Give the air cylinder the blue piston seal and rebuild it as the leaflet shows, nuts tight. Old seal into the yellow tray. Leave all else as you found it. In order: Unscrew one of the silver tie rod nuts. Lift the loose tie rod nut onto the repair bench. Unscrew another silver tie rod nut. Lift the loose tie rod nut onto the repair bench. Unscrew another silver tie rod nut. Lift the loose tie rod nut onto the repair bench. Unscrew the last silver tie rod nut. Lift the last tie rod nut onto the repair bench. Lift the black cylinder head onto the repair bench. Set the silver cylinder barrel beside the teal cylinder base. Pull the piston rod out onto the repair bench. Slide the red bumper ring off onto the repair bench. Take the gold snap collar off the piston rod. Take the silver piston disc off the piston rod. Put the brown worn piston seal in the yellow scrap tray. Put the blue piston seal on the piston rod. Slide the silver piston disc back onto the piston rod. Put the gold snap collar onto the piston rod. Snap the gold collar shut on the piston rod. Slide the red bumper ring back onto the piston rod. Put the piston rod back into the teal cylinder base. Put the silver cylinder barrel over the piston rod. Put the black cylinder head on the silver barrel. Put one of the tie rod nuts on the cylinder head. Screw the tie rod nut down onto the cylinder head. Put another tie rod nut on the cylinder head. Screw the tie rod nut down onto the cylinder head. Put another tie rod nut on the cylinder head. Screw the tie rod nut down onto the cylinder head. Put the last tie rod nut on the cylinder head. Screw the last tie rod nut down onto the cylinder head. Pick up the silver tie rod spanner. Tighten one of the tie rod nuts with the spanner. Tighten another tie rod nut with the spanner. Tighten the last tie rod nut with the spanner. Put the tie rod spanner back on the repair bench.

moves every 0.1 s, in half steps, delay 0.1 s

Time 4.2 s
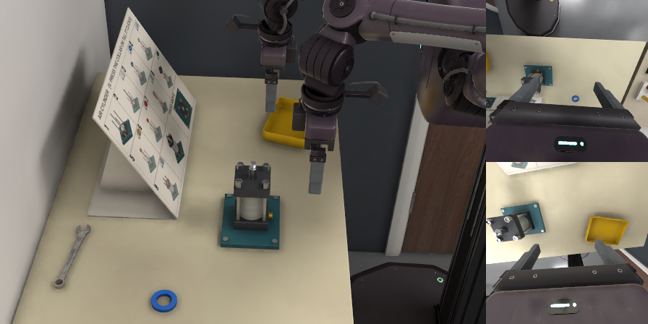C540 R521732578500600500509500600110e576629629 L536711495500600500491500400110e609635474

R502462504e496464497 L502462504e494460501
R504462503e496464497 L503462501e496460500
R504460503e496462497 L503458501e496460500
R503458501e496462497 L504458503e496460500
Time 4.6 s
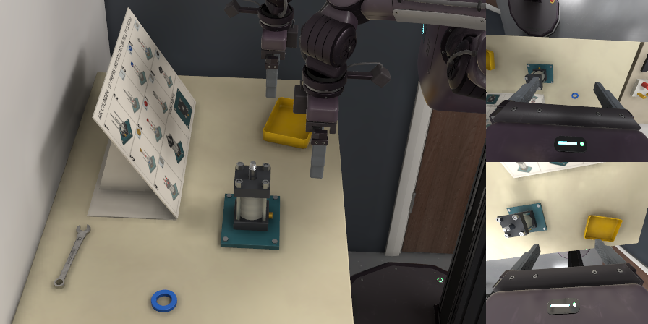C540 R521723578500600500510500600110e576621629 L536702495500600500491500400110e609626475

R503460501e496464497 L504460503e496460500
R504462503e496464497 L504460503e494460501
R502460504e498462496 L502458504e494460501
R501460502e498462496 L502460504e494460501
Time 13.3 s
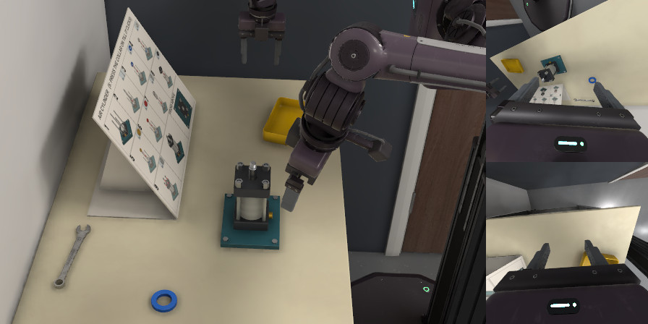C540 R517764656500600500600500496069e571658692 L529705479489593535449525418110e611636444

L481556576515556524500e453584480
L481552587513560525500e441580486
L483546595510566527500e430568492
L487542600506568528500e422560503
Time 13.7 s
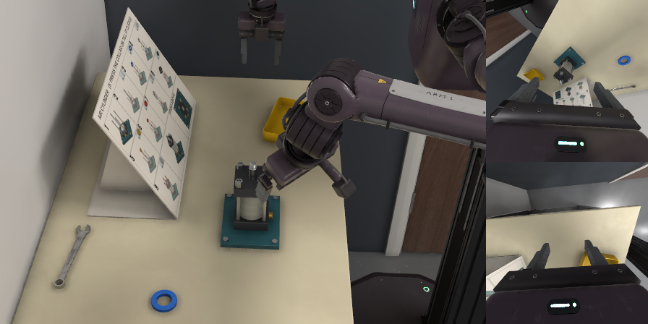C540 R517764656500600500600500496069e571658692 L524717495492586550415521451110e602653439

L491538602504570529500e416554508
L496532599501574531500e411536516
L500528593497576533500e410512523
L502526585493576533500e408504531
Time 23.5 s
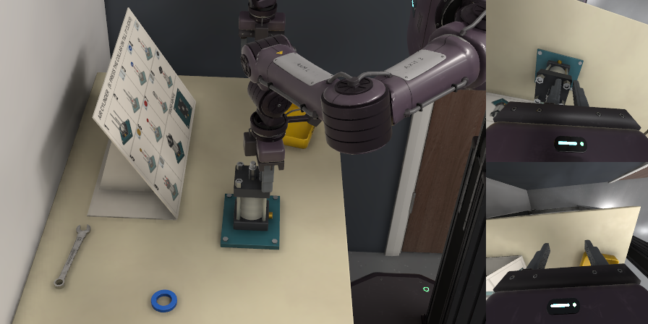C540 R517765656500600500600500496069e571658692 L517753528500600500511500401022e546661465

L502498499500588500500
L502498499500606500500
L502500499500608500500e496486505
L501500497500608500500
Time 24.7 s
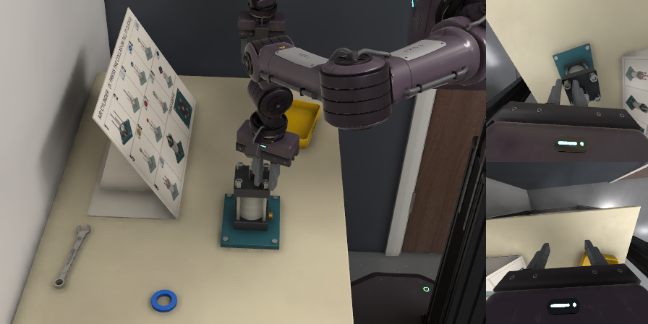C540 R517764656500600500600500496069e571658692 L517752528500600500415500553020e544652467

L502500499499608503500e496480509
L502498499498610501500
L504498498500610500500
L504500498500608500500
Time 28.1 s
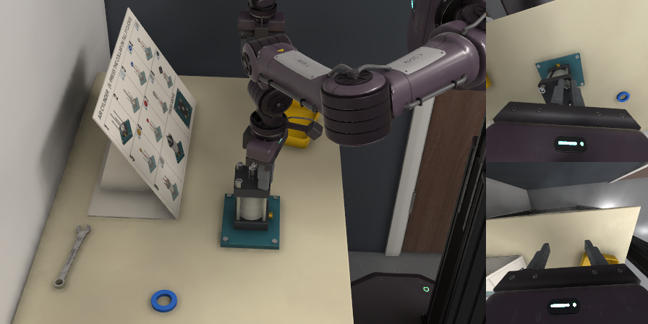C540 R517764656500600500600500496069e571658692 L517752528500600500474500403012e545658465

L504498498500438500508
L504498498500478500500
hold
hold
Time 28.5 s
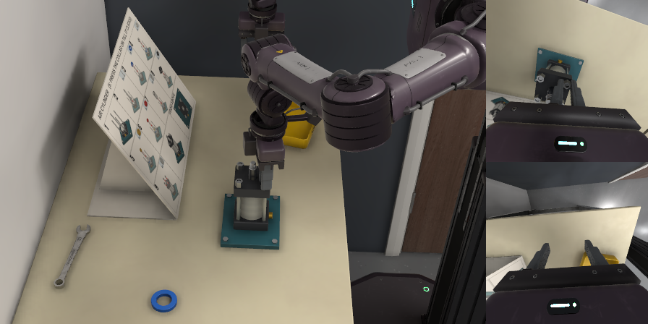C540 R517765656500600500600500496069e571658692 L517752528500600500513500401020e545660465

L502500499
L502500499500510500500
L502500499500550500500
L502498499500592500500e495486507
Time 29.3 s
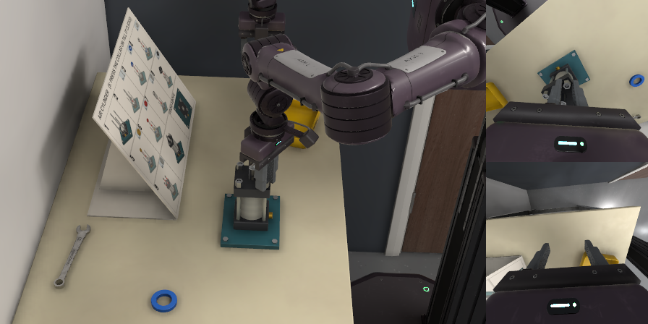C540 R517765656500600500600500496069e571658692 L517752528500600500430500429020e545658465

L502498499500614500500
L502498499500614500500
L504498498500614500500e497482504
L504498498501612502500
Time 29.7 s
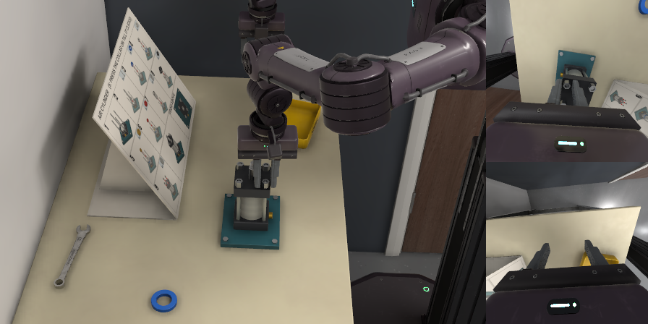C540 R517765656500600500600500496069e571658692 L517752528500600500400500509020e544654466

L502498499501612502500e496482509
L502500499500614500500
L502500499500614500500
L502500499500612500500e496482509
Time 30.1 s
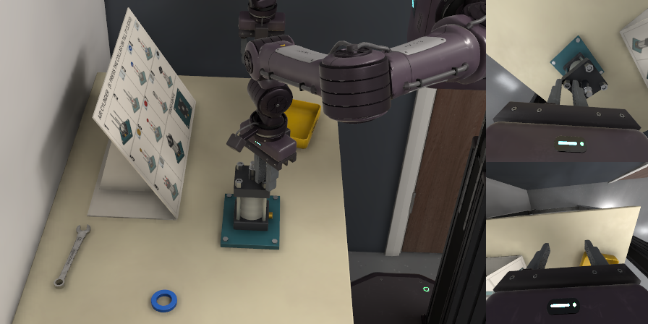C540 R517765656500600500600500496069e571658692 L517752528500600500443500582020e544650467

L502498499501614502500
L502498499501614502500
L504498498498614501500e494476514
L504498498498614501500e494492510
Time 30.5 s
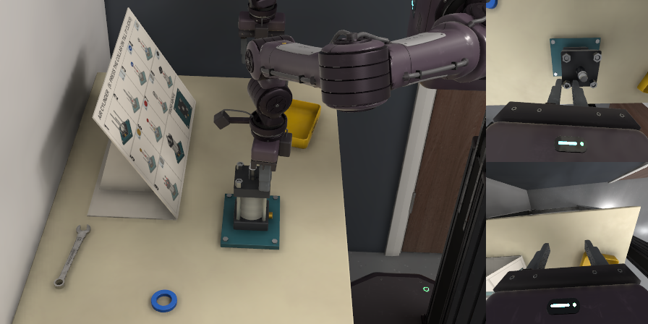C540 R517765656500600500600500496069e571658692 L517752528500600500526500597020e544647469

L502498499500614500500
L502500499500614500500e498500501
L502500499500612500500e499506498
L504500498500612500500
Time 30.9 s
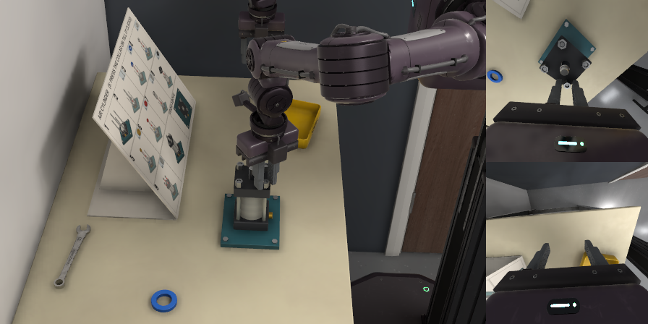C540 R517765656500600500600500496069e571658692 L517752528500600500591500542020e543645470

L501498497500614500500e498502501
L502498499500606500480
L504500498500566500500
hold
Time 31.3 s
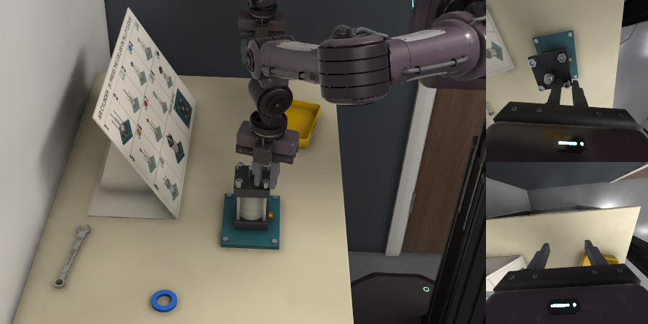C540 R517765656500600500600500496069e571658692 L517752528500600500594500465020e543645470

hold
L504498498500500500500
hold
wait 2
L502498499500450500500
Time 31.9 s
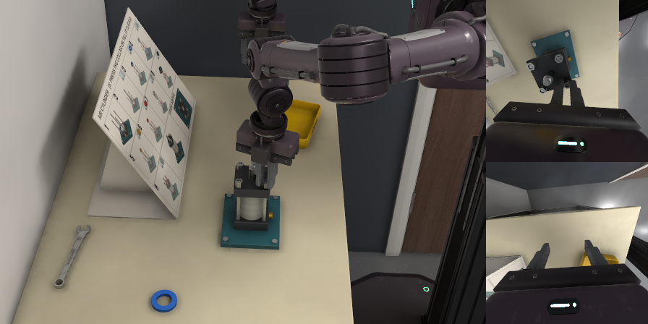C540 R517765656500600500600500496069e571658692 L517752528500600500592500461012e543645470

L502498499500400500500
L502498499502384499500
L502498499502384499500
L502498499500384500500
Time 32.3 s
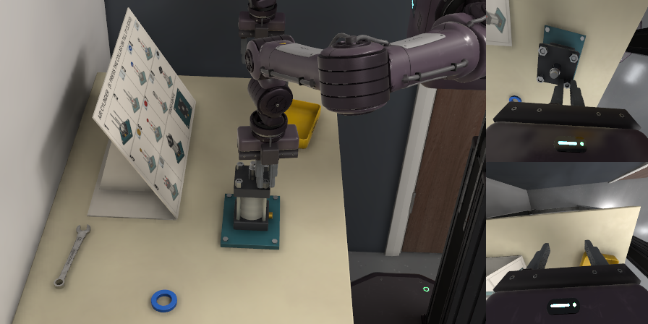C540 R517765656500600500600500496069e571658692 L517752528500600500598500520012e544648468

L502498499500382500500e499516498
L502498499500382500500
L502498499500384500500
L502498499500384500500
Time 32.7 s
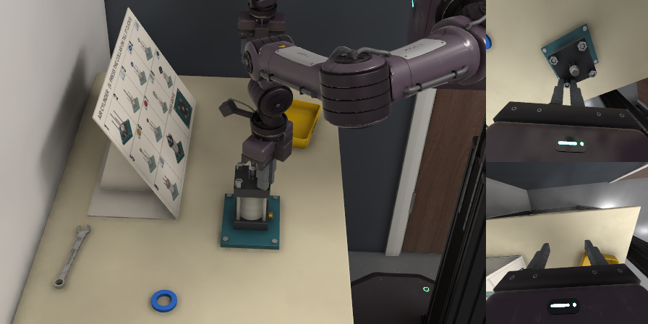C540 R517765656500600500600500496069e571658692 L517752528500600500546500589012e544653467

L501498497500382500500e501514497
L501498497500382500500
L501498497500384500500e501510497
L501498497500384500500
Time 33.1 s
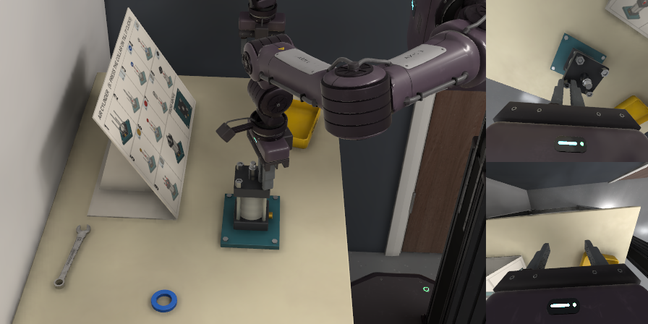C540 R517765656500600500600500496069e571658692 L517752528500600500459500591012e545656465

L501498497500382500500e498506501
L501498497500382500500e495494507
L501498497500384500500
Re493500495 L503498496500384500500e500508500
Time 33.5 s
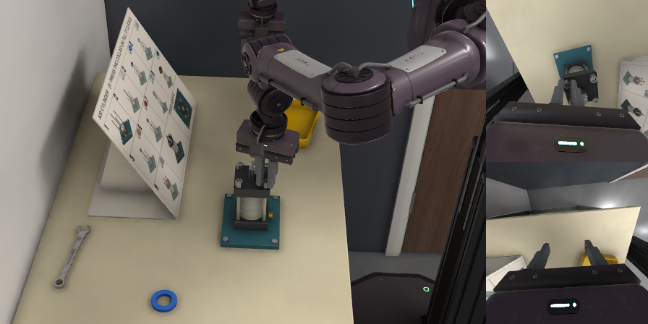C540 R517764656500600500600500495069e571657692 L517752528500600500403500524012e545657465

Re495502496 L503498496500382500500e497494504
L503498496500382500500
L503498496500384500500e497504504
Re497506499 L503498496500384500500
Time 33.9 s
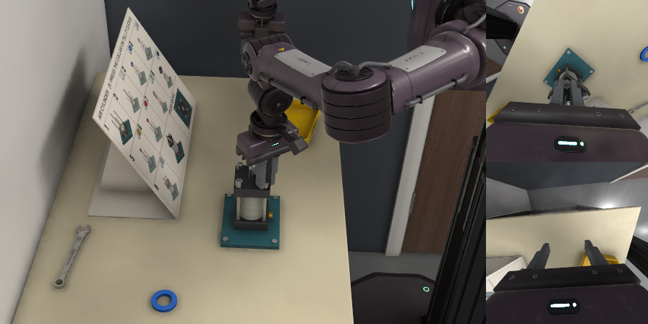C540 R517765657500600500600500496069e571657692 L517752528500600500421500439012e545658465

L504498498502392499510
L504498498502432499508
L504498498500476500500
hold
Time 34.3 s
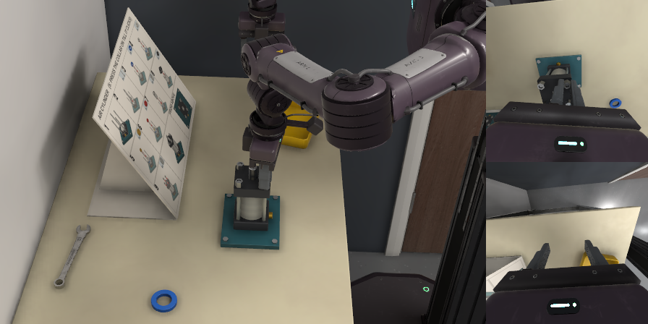C540 R517765656500600500600500496069e571658692 L517752528500600500482500402012e546660464

hold
hold
L502500499500508500500
L502500499500550500500e496490505
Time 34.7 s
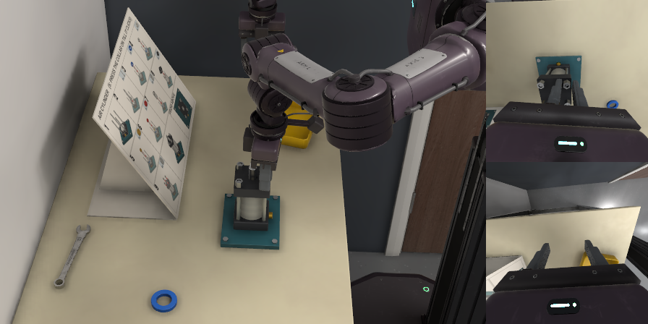C540 R517765656500600500600500496069e571658692 L517752528500600500484500401020e546660464

L502500499500592500500
L502498499500610500500
L504498498500614500500e494484510
L502498499500614500500
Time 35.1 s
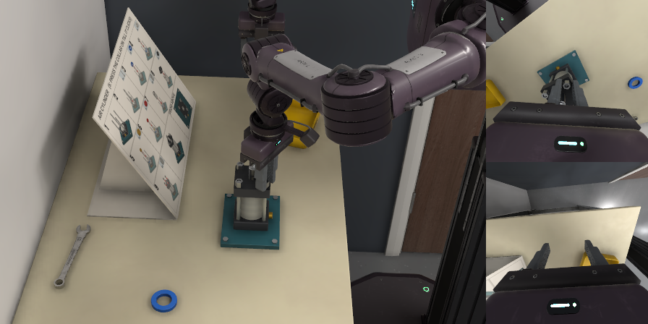C540 R517765656500600500600500496069e571658692 L517752528500600500432500427020e545658465

L502498499501614502500
L502498499501614502500e497484506
L502498499500614500500
L502500499500612500500
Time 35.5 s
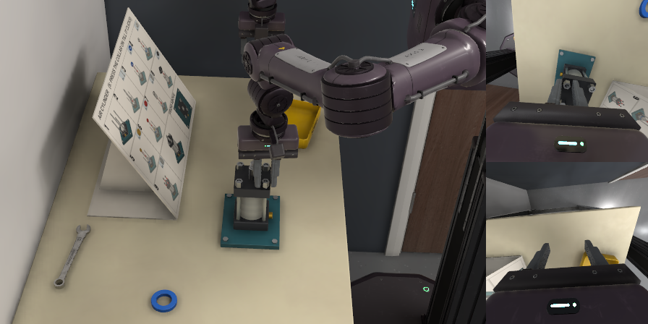C540 R517765656500600500600500496069e571658692 L517752528500600500400500505020e545654466

L504500498500612500500e497484506
L502498499499614503500
L502498499501614502500
L504498498500614500500e496482509
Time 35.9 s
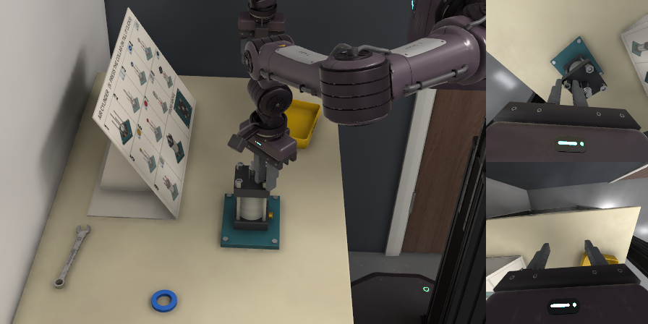C540 R517765656500600500600500496069e571658692 L517752528500600500440500580020e544651467

L504500498500614500500
L502500499500612500500
L502498499500612500500e494480514
L502498499501614502500
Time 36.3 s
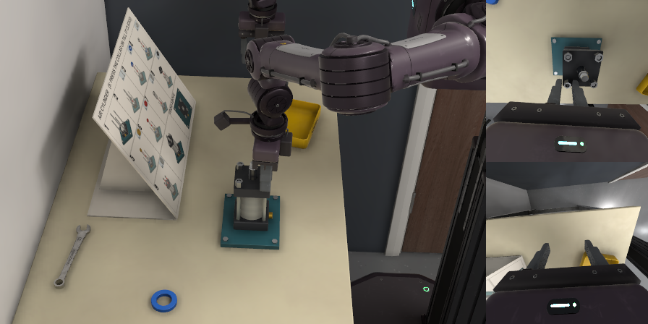C540 R517765656500600500600500496069e571658692 L517752528500600500522500597020e544647469

L502498499501614502500e500500500
L504498498500614500500
L504500498500614500500e498502501
L502500499500614500500
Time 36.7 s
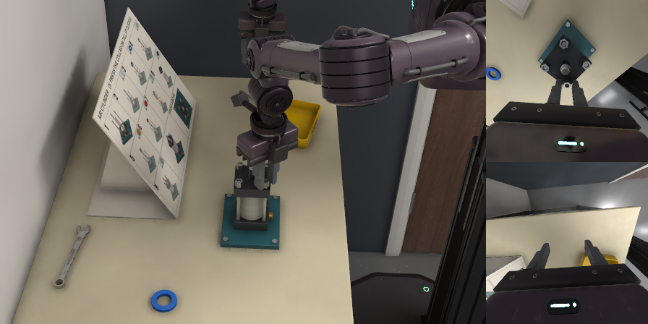C540 R517765656500600500600500496069e571658692 L517752528500600500589500545020e544645469

L502500499500612500500
L502498499500612500500e497510499
L502498499501606502500
L503500496500566500500
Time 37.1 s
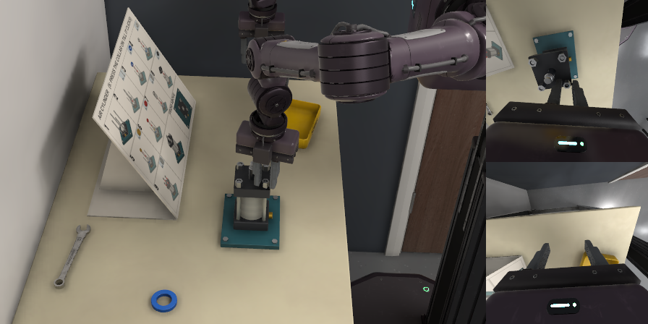C540 R517765656500600500600500496069e571658692 L517752528500600500592500461020e543645470

L502498499500522500500
L502498499
hold
L504500498500500500480
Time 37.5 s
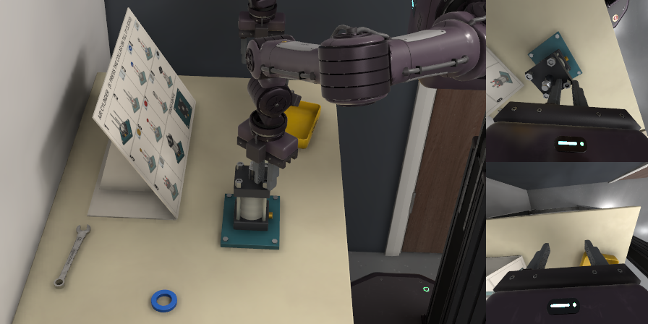C540 R517765656500600500600500496069e571658692 L517752528500600500577500436020e544645469

hold
hold
L502498499
hold
hold
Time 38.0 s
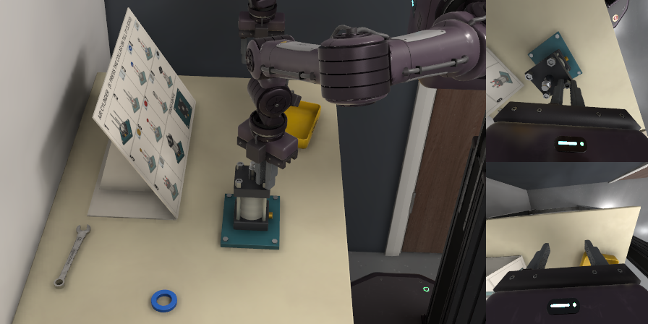C540 R517765656500600500600500496069e571658692 L517752528500600500577500436012e544645469

L504498498500492500500
L504498498500452500500
L504498498500408500500
L504498498500390500500
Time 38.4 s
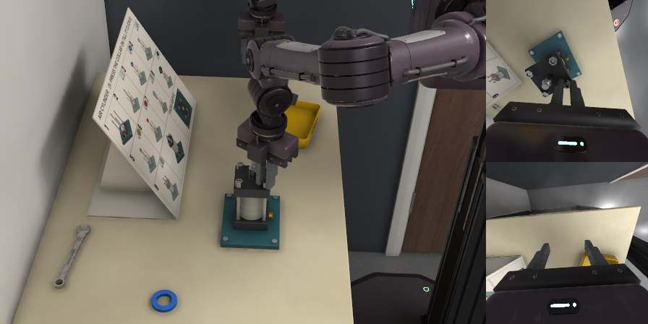C540 R517765656500600500600500496069e571658692 L517752528500600500586500449012e544646469

L502498499500388500500e499516498
L502498499500388500500
L502498499500388500500
L502498499500388500500
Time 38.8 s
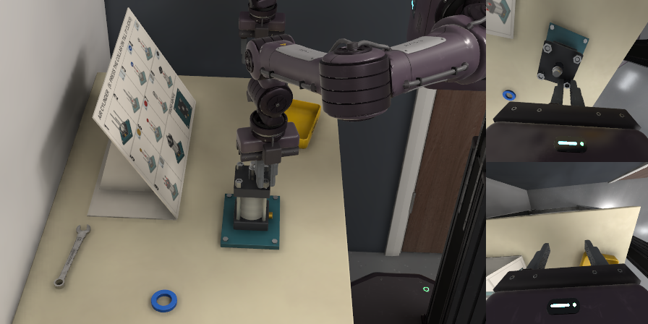C540 R517765656500600500600500496069e571658692 L517752528500600500595500531012e544650467

L502498499500386500500e500512496
L502498499500386500500
L502496499500388500500
L502496499500388500500e502512495
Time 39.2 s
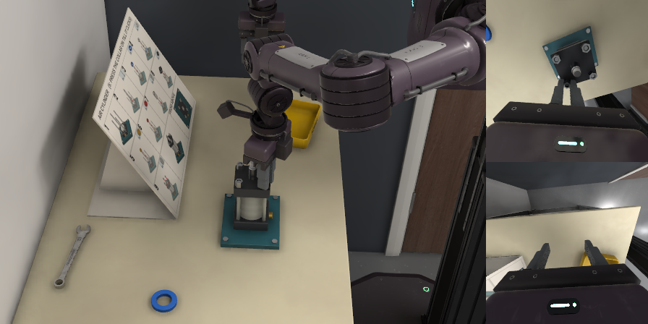C540 R517764656500600500600500496069e571658692 L517752528500600500537500593012e544654466

L501496497500386500500
L501496497501386502500
L501496497501388502500e500510500
L501496497500388500500e498494501
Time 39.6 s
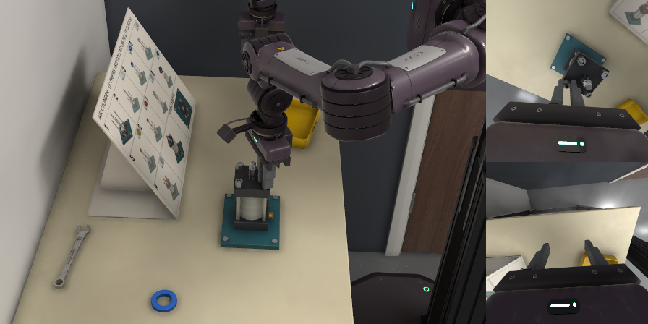C540 R517765656500600500600500496069e571658692 L517752528500600500454500589012e545657465

L501496497500388500500e495490507
L501496497500388500500
L501496497500386500500e498500501
L503496496500386500500e497492506
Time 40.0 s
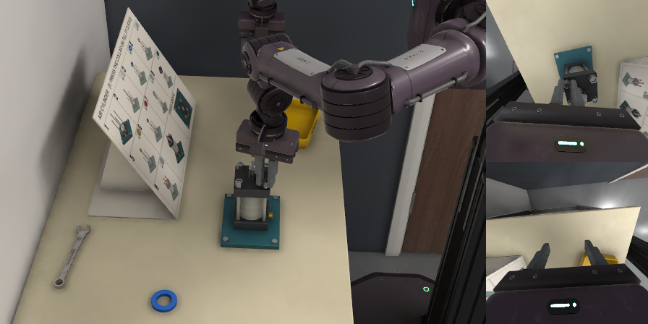C540 R517764656500600500600500495069e571657692 L517752528500600500403500522012e545657465

L503496496500388500500
L503496496500388500500e499506503
L503496496500396500500e497500506
L504498498500436500500
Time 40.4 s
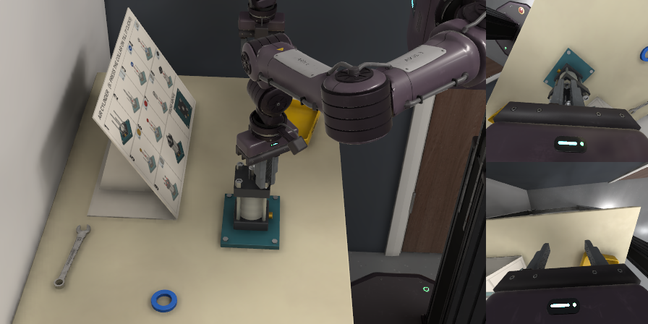C540 R517765657500600500600500496069e571658692 L517752528500600500420500440012e545657465

L504500498500478500500
hold
hold
L504482498500518500500e499480503
